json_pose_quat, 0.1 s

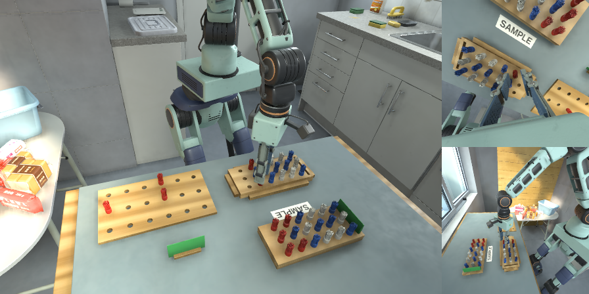R 484 -164 83, 1 0 -100, 50 -87 1, 30. Base. Camera 828 -549 563, -63 46 -63, 56 83 4
{"arm": {"position": [0.484, -0.164, 0.083], "rotation": [0.003, 0.966, 0.259, 0.002], "gripper": 0.030}, "base": [0.000, 0.000, 0.000]}

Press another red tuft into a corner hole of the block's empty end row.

{"arm": {"position": [0.475, -0.186, 0.100], "rotation": [0.001, 0.966, 0.259, 0.001]}}
